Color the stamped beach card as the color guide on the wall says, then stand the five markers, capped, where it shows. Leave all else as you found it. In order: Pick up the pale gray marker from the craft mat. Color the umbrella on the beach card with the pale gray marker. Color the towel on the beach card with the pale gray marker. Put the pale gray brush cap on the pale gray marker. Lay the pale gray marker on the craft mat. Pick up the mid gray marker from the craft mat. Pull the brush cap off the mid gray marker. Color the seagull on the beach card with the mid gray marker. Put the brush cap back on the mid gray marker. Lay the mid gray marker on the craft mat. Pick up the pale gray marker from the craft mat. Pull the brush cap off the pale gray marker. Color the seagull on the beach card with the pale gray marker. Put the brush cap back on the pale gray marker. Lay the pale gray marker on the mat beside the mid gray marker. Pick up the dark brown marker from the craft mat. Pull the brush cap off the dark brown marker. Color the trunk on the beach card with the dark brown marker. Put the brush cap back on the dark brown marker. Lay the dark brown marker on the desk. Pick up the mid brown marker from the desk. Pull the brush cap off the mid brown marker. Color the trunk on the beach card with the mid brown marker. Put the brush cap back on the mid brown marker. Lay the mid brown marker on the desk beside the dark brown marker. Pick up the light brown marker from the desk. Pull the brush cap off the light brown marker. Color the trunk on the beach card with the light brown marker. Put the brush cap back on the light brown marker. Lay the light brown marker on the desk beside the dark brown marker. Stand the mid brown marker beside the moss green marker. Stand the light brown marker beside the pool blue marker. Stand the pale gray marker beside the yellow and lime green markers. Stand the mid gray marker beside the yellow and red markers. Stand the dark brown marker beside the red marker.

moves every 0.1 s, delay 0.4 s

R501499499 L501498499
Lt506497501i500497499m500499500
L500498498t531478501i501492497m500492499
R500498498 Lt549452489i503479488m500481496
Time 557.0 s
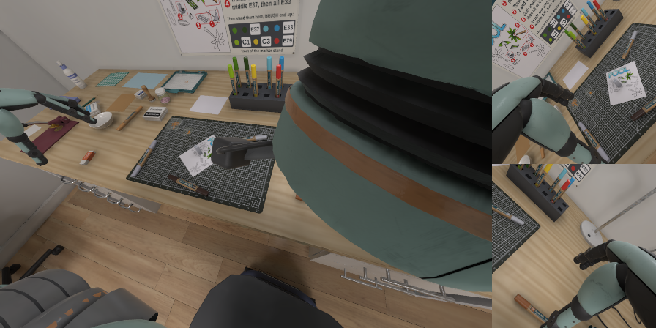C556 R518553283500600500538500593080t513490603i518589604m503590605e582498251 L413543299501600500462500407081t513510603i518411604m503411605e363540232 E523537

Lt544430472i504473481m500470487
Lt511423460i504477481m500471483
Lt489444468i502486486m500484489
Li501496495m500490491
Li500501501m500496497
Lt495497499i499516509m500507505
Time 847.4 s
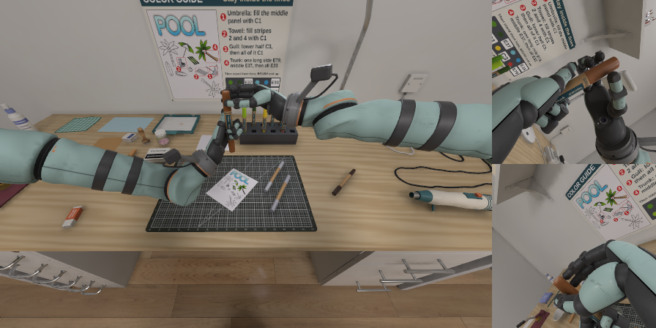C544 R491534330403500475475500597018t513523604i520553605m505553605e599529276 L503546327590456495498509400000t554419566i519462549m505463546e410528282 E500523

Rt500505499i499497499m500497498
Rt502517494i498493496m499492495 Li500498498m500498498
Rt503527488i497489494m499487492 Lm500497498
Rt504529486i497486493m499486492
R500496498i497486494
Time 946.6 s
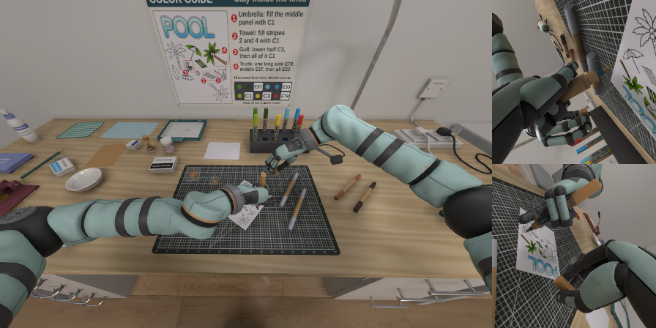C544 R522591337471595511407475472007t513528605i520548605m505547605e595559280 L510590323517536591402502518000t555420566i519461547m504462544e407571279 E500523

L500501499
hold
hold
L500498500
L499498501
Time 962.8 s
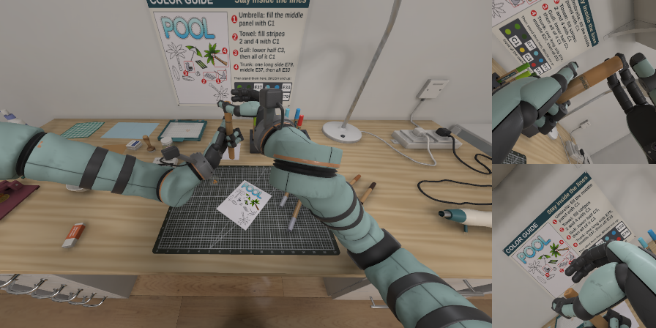C544 R492533329414501551551499586031t513517604i520561605m505562606e565590279 L503552327594465497495496400000t555420566i519461547m504462544e410523280 E500523

hold
L500498499
R500496499 L500495499
R500493498e496503500 L500490498
R500490498e493504500 L501485498
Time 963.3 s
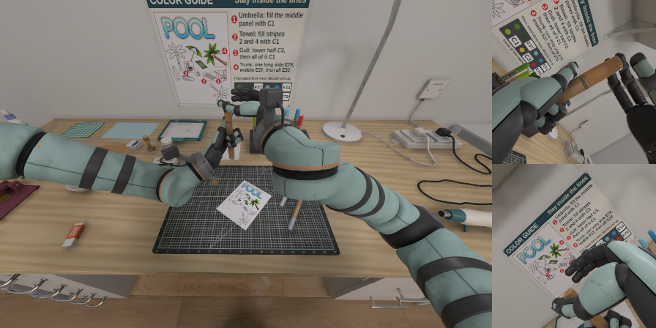C544 R492533329414501551551499586031t513517604i520561605m505562606e577576283 L503552327594465497495496400000t555420566i519461547m504462544e410523280 E500523

R501487499e492502501 L501482499
R501487499e492501502 L500481499
R500488499e492501502 L500481499
R500488499e492502501 L500483499
R500490498e492503500 L500487498
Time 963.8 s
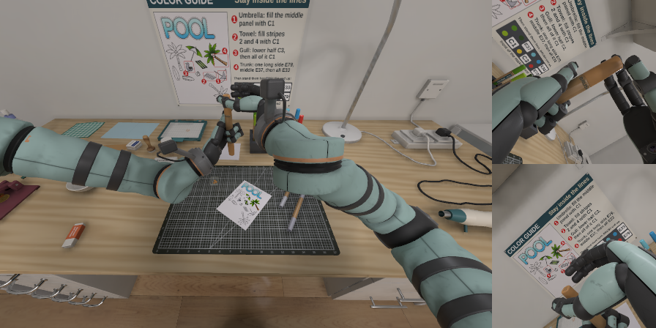C544 R492530329414501551551499586031t513517604i520561605m505562606e575576284 L503548327594465497495496400000t555420566i519461547m504462544e410521279 E500523

R500493498e493505499 L500491498
R500495499e495505499 L501493499
Re497504499
hold
hold
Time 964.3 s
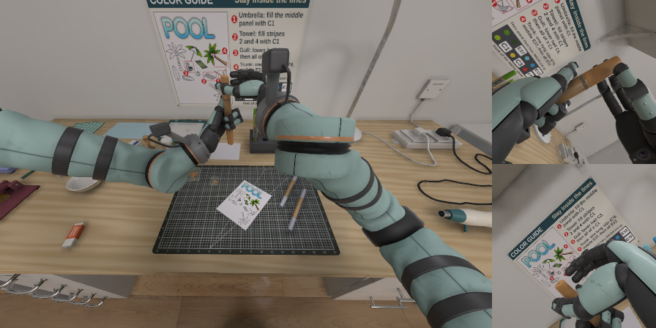C544 R492525329414501551551499586031t513517604i520561605m505562606e570577285 L503540327594465497495496400000t555420566i519461547m504462544e408515276 E500523

Rt500505500i500495500m500494500
hold
Rt500505500i500494500m500494500
Rt500504500i500494500m500494500
Rt500504500i500494500m500494500
Rt500504500i500494500m500494500
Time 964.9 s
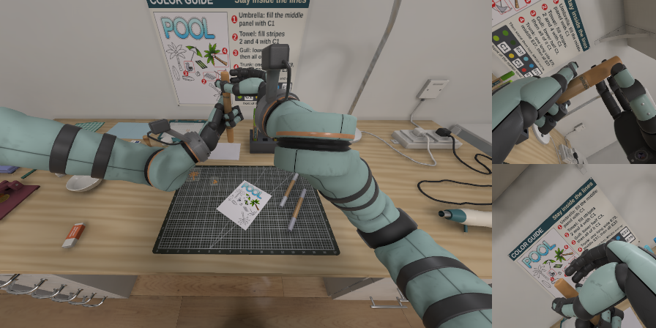C544 R492525329414501551551499586031t513517604i520561605m505561606e568578284 L503539327594465497495496400000t555420566i519461547m504462544e408515276 E500523

Rt500504500i500494500m500494500
Rt500504500i500494500m500494500
Rt500504500i500494499m500499499
Rt500504499i500497499m500497498
Rt500510497i499496498m500495497
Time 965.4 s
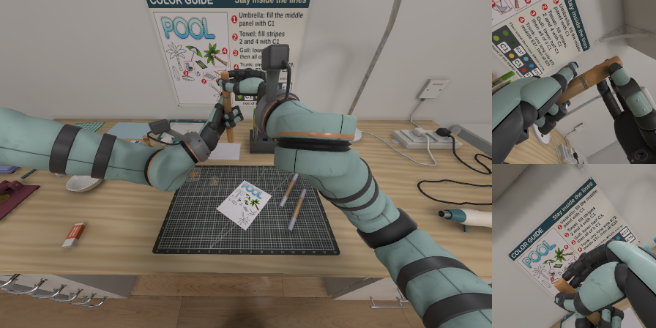C544 R492525329414501551551499586015t513524604i520552606m505552606e568578284 L503539327594465497495496400000t555420566i519461547m504462544e408515276 E500523

Rt501515495i498494497m499492497
R501497498t501515495i498493497
R501495498t501515495i498491497m499491496e496503500
R500494499e495504499
Rt502515495
Rt503515495i499492497
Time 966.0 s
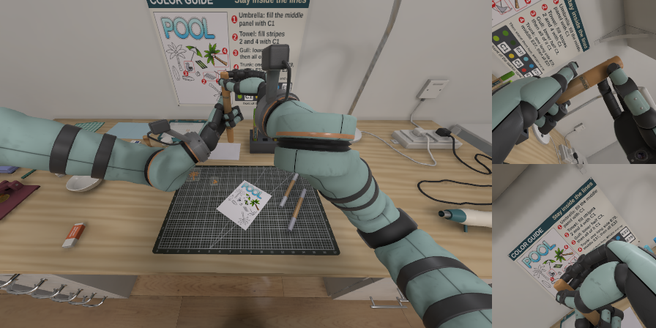C544 R492525329414501551551499586008t513527605i520547606m506548605e568578284 L503539327594465497495496400000t555420566i519461547m504462544e408515276 E500523

hold
L500500499
hold
hold
Li500498496m501497495
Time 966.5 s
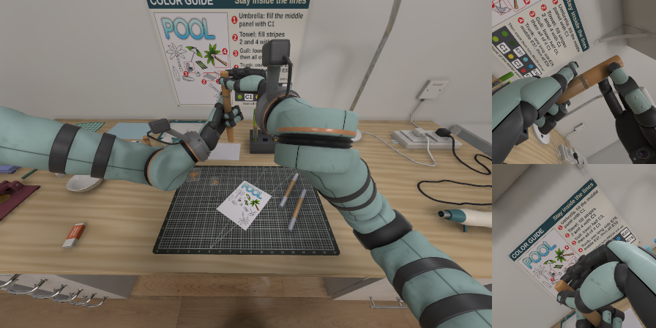C544 R492524329414501551551499586007t512527604i520547606m505547606e566579284 L503539327594466497495496400000t555420566i519461547m504462544e408514276 E500523

Li500500503m501501503
Li499497521m500499523
Li500483535m500482542
Li500478532m500476539
Li501479519
Li500490505
Li500498500
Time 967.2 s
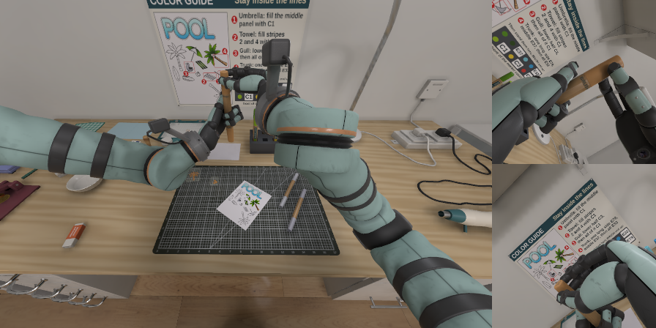C544 R492524329414501551551499586007t512527605i520546606m505547606e566579284 L503539327594466497495496400000t555420566i519463552m505464548e408514275 E500523

Li500501499m500499500
hold
hold
Rt503516494m499493497
L500498499
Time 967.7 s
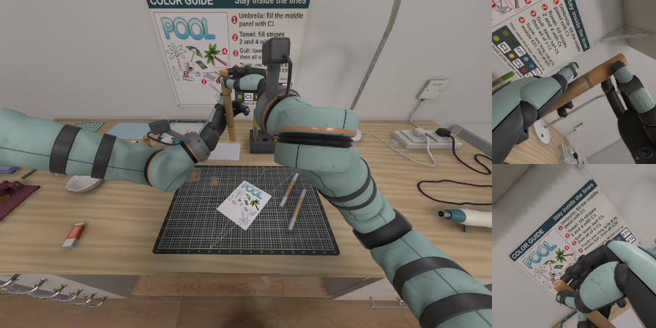C544 R492523329414501551551499586007t513527605i520546605m505547605e566579284 L503539327594465497495496400000t555420567i519442583m505440587e408515276 E500523

L497498502
L492498505
L486499510
L482499513
L484498511
L489498507
L495498503
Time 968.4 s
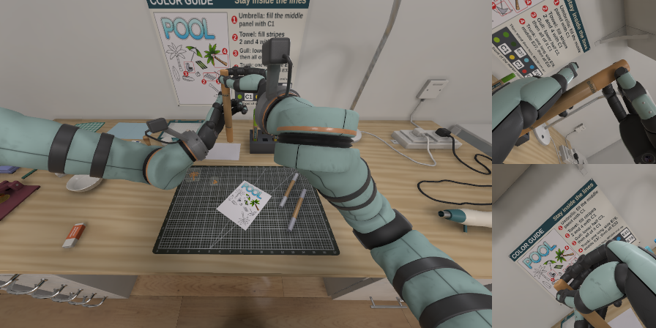C544 R492524329414501551551499586007t513528604i520547606m505547606e566579284 L501539328594465497495496400000t555420567i519443583m505441587e407515275 E500523

hold
hold
hold
R504500499501499498500 L496498497501500500500
R509501499503498495500e509506497 L490498496503500500500
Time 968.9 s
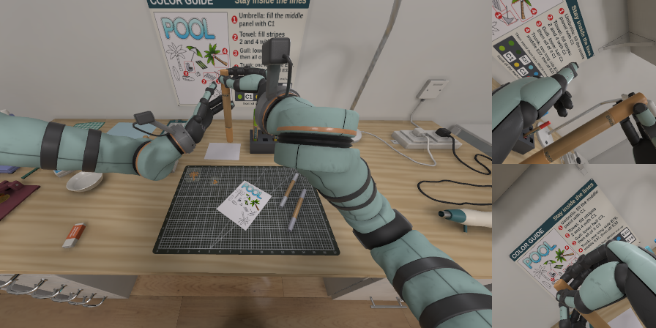C544 R492524329414501551551499586007t514528604i520547606m505547606e566579284 L494539334594465497495496400000t555420567i519443583m505441587e404516274 E500523

R516503499505497490500e516507495 L482499495506499499500e491504496
R522505500507496484500 L473499494509499499500
R530508500509495479500 L463498491510500499500
R536511500510493475500 L453499489510501498500e470518482
R540514499509492472500 L448500488508503497500e470518479
R542516498508492470500 L446501487506505496500e476512479
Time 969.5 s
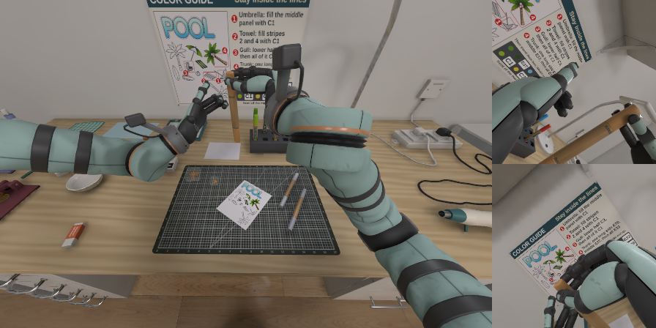C544 R496525329413506549548491587007t514528604i520547606m505547606e570580283 L489538333593465496496501400000t555420567i519443583m505441587e401517272 E500523

R545519497507492470500 L447502487503507496500e478514479
R547522497506491470500 L451503488500508496500e481515481
R548524495504491470500t501515495i498491497 L459502490498508496500e487511486
R549527493503491470500 L468501491498507496500
R549530492501491471500 L479501493498504497500
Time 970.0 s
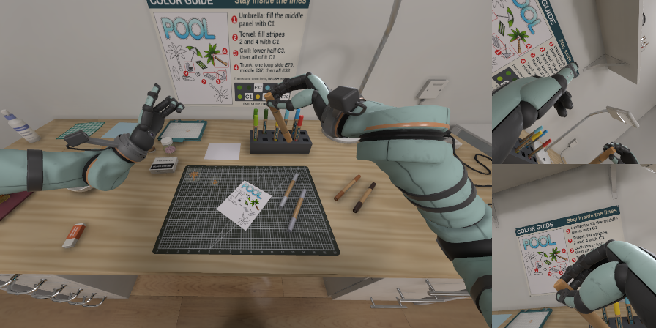C544 R516534329419541542524458587007t514528604i520547606m505547606e602572273 L463539328591462487493517402000t555420567i519443583m505441587e385523260 E500523

R548532491499491473500 L488500496499502498500
R547533490498490475500 L495499498
R547535489496490477500 L499498499500501500500
R546536487495489479500e507489476
R544537485494488481500e505497482
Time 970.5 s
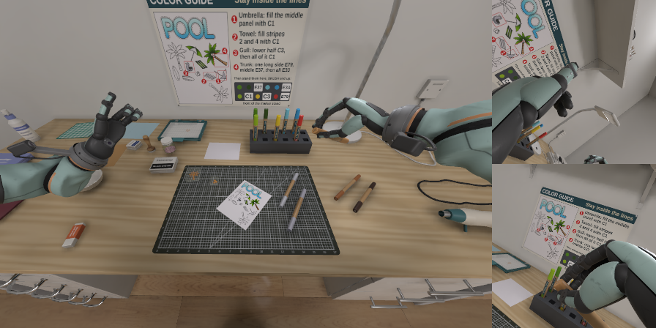C544 R540548326443574535485449585007t513528604i520547606m504547606e626555249 L443541323587455478483515403000t555420567i519443583m505441587e378528251 E500523

R544538485493488483500
R543539484492487485500 L500499499
R541538483492487487500
R538537483492487489500
R532532485493488491500
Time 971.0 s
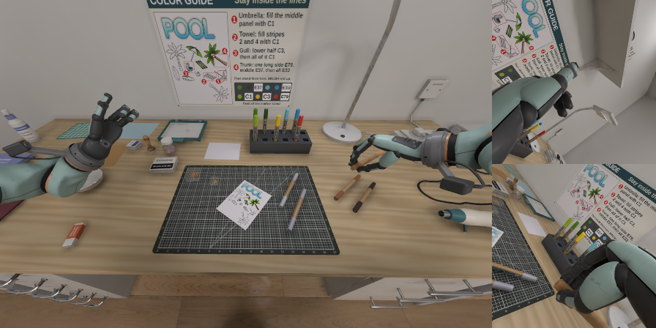C544 R567569320474594522450468581007t513528604i520547606m504547606e632544231 L441541322586454476481515403000t555420567i519443583m505441587e377528251 E500523

R524525488495491494500
R515519492496495496500
R508515495498497497500
R503514497
R501513498
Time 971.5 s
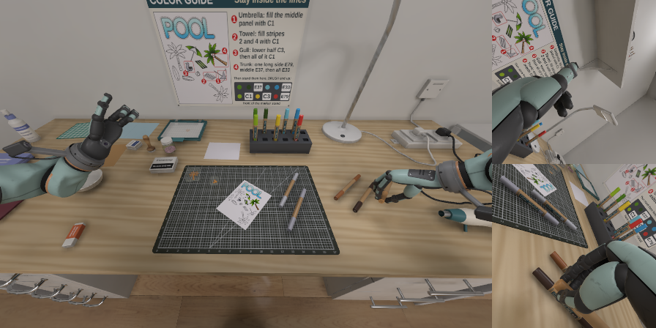C544 R591592311495600503426494567007t513528604i520547606m504547606e634549226 L441541322586455476481515403000t555420567i519443583m505441587e377528251 E500523

R500511499500500499500
R499509498t500512497i498493497m500495498
R499504498500500500500t500504499i499497499m500498499
Rt500499500i500501500m500501500
R500499499i500502500
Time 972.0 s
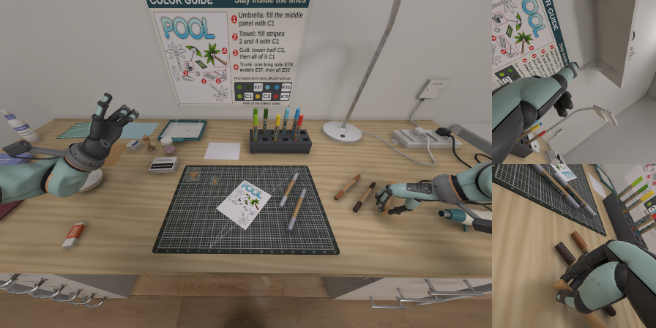C544 R596602309499600500422500563007t513528604i520547606m504547606e634554226 L441541322586454476481515403000t555420567i519443583m505441587e377528251 E500523

Rt501499500i500502500m500502500
Rt500498500i500503500m500503500
Rt500495500i500507500m500507500
Rt500490500i500512500m500511500
Rt500493500
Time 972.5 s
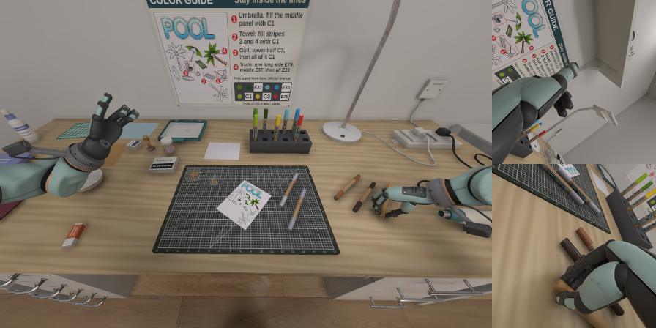C544 R596605309499600499422500563010t513525605i520548606m505548606e634556226 L441541322586454476481515403000t555420567i519443583m505441587e377528251 E500523

Rt500497500i500506500
hold
hold
Rm501500500
hold
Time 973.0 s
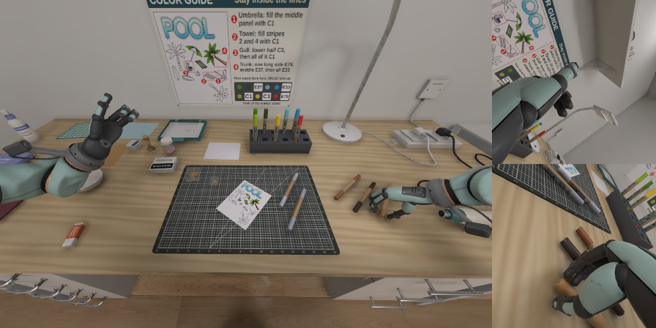C544 R596605309499600499422500563028t513518605i520559606m505558606e634556226 L441541322586454476481515403000t555420567i519443583m505441587e377528251 E500523

hold
R500494498
R500488498
R500479499
R500470499
R500461499499501501500
R500456500499502502500
R500460499
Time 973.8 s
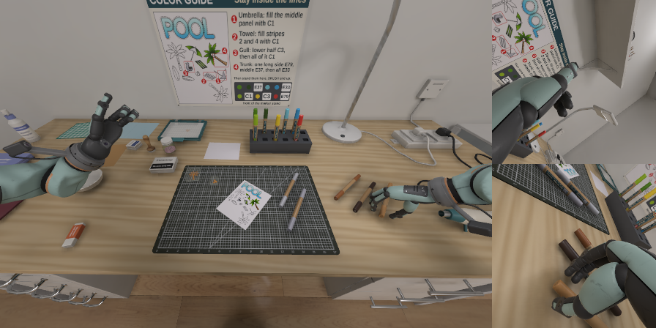C544 R596603309499600499422500563030t513518605i520561606m506560606e634554226 L441541322586454476481515403000t555420567i519443583m505441587e377528251 E500523

R500467497500499499500
R500476497
R500486497501499499500
R501493497
hold
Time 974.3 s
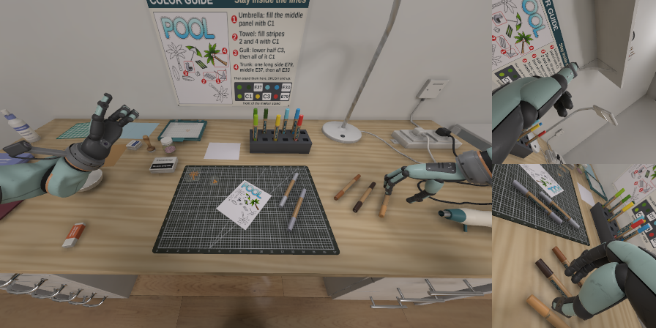C544 R596585310498600498423500564030t513518605i520561606m506560606e633543226 L441541322586454476481515403000t555420567i519443583m505441587e377528251 E500523

hold
hold
hold
hold
R500498496
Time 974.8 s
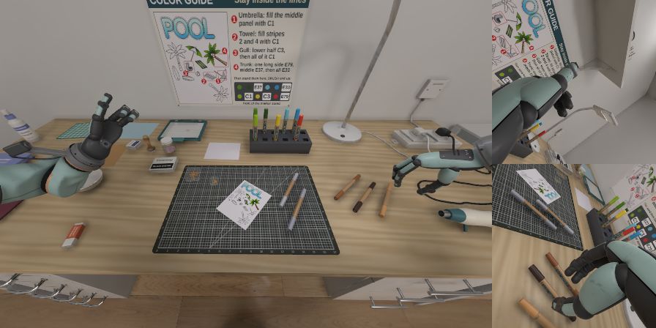C544 R596576310500600499422500563030t513518605i520561606m506560606e633539226 L441541322586454476481515403000t555420567i519443583m505441587e377528251 E500523

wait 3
B501501500
B508506500
B520514499
B531521497
B535524497
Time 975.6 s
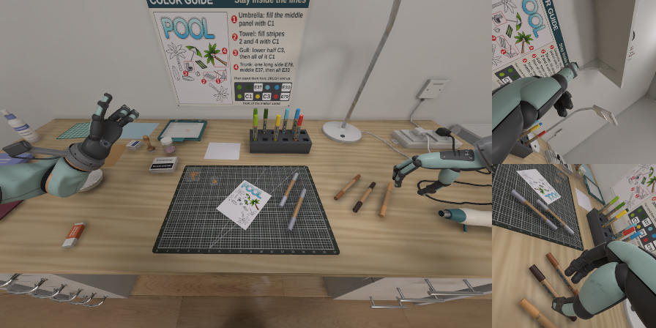C544 R596576309500600499422500563030t513518605i520561606m506560606e633539226 L441541322586454476481515403000t555420567i519443583m505441587e377528251 E500523

B531522498
B521515499
hold
hold
hold
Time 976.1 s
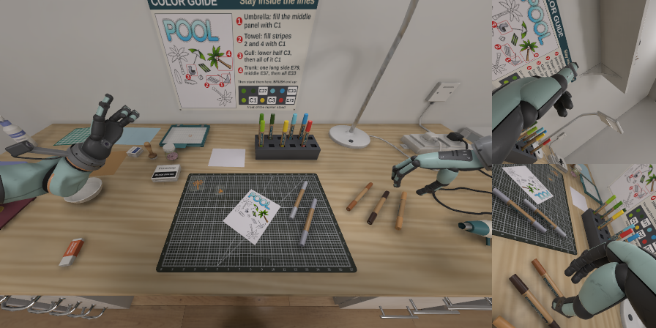C544 R596577310500600499422500563030t513518605i520561606m506560606e633539226 L441541323586454477481514403000t555420567i519443583m505441587e378529252 E500523

hold
hold
hold
hold
hold
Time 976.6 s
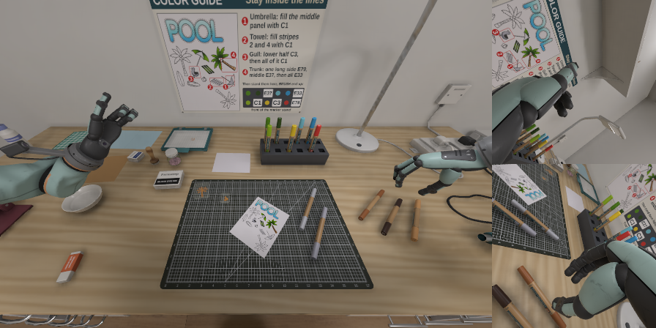C544 R596576309499600500422500563030t513518605i520561606m506560606e632539227 L441540322586455476481515403000t555420567i519443583m505441587e376529252 E500523

hold
hold
Rm500500499
Rt500496501i500506501m499495496
Rt499487501i497516501m499484486
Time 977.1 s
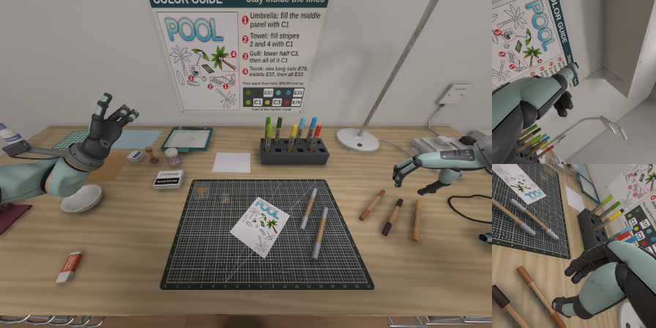C544 R596576309500600499422500563030t513518605i520561606m506560606e633539226 L441541322586454476481515403000t555420567i519443583m505441587e377528251 E500523

Rt500477500i496524499m499477470
Rt500476498i495522497m500483467
Ri495514497m501492473
Rm501498488
Rm500499494
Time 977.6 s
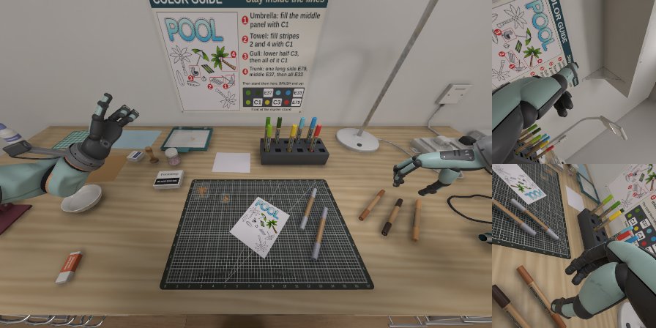C544 R596576309500600499422500563034t513514606i519567607m505554601e633539226 L441541322586454476481515403000t555420567i519443583m505441587e377528251 E500523

Rm500500496
R500498497500499500500t500507501i500496501
R500498497500497499500t500511501i500491501
R499499497500494497500t500513501i500488501
R498500497500490495500t500512500i500492499
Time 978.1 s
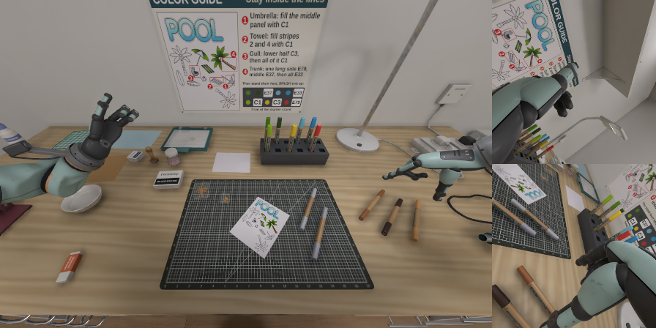C544 R596576309500600499422500563059t513490604i513588604m505536566e633539226 L441541322586454476481515403000t555420567i519443583m505441587e377528251 E500523

R497500497500485493500t500511500
R496501497499479490500t500511500i500495499
R495502497499476488500t500511500i500490500
R495502497499474487500t500501500i500497500
R494502497498473486500t500497500
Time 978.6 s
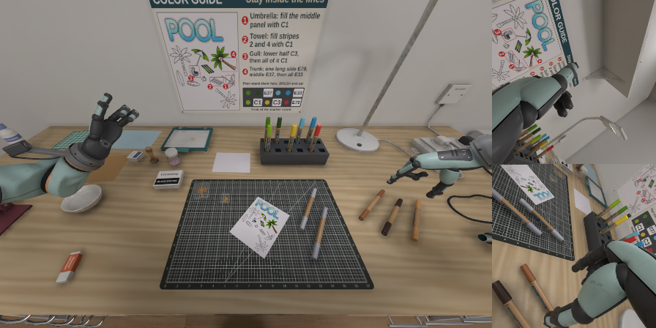C544 R596576309504600499417504555039t513503605i513574607m505537562e632540228 L441541322586454476481515403000t555420567i519443583m505441587e377528251 E500523

R494502497498473485500t500501500i500497500
R494502497497474485500
R494503497496474484500
R494504497495475484500t500501500i500499500
R493504496495475484500t500507499i500493499m500500499
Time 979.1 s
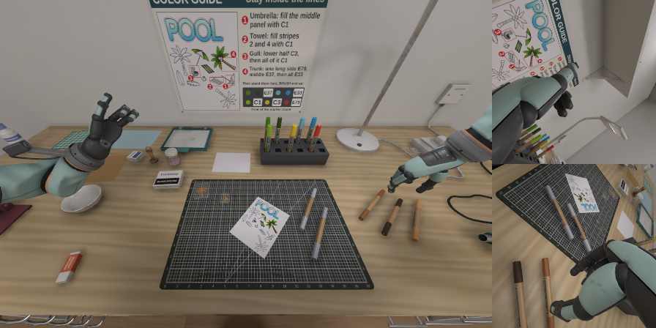C544 R594578308526596504404525512027t513512605i513569605m505537562e630546240 L441541322586454476481515403000t555420567i519443583m505441587e377528251 E500523

R493504496494476483500t500502500i500497500m501500500
R493504497493476482500t500506499i500494499m500500499e487487520
R493505497492477482500t500499500i500501500m500500501e486481519
R494505496491478482500e485482519
R494506496490478483500e483484520
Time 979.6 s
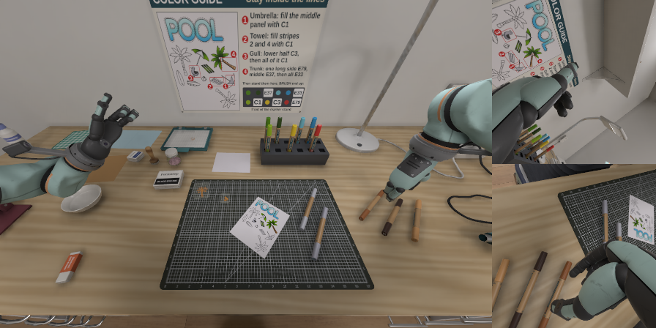C544 R591580308549586516422552464022t513516605i513563605m505537562e624547252 L441541322586454476481515403000t555420567i519443583m505441587e377528251 E500523

R493507497489478483500e480484521
R493507497487478483500e478483521
R493507496485479484500e476483521
R493508496484480485500e472484522
R493508497482480486500e470484521
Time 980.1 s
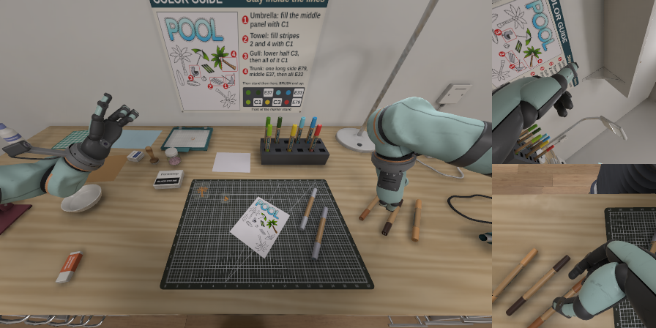C544 R589583307565570529462562431018t513518604i513561605m505537563e617538262 L441541322586454476481515403000t555420567i519443583m505441587e377528251 E500523

R493508496481481488500e469489520
R494507496480482490500e471491517
R494507497480484493500e474492514
R495506498483487495500e479496511
R496504499486490497500e484498508
